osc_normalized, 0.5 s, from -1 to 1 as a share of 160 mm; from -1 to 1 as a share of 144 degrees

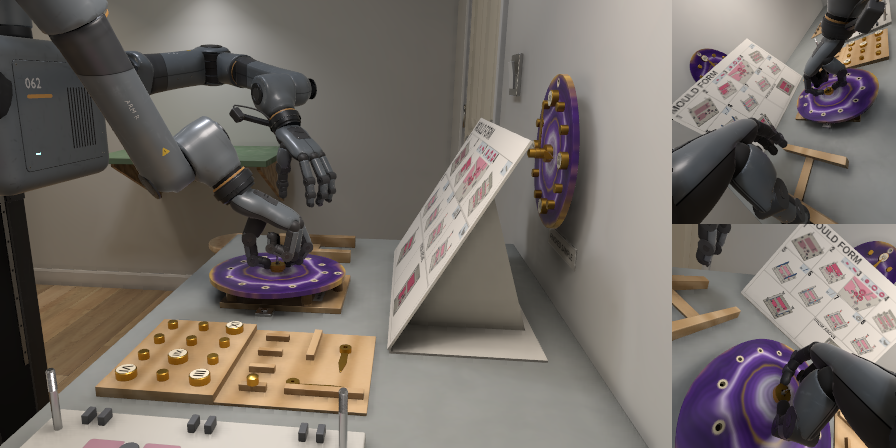R 531 -80 30, 1 0 -100, 98 19 1, 10, tips 16 27 108, 25 62 109, 6 44 64, -13 42 57. L 506 156 102, 0 0 -100, -80 60 0, 82, tips 17 3 124, 28 -96 124, 6 -96 125, -17 -96 121. Base. Camera 766 -875 313, -17 95 -25, 98 18 0

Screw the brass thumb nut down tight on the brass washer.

[-0.042, 0.000, -0.007, 0.003, -0.004, -0.423, 1.00, 0.000, 0.000, 0.000, 0.000, 0.000, 0.000, 0.000, 0.000, 0.000, 0.000, 0.000, 0.000, 0.000, 0.000, 0.000, 0.000, 0.000, 0.000, -0.71, 0.000, 0.000, 0.000, 0.000, 0.000, 0.000, 0.000, 0.000, 0.000, 0.000, 0.000, 0.000, 0.000, 0.000, 0.000]
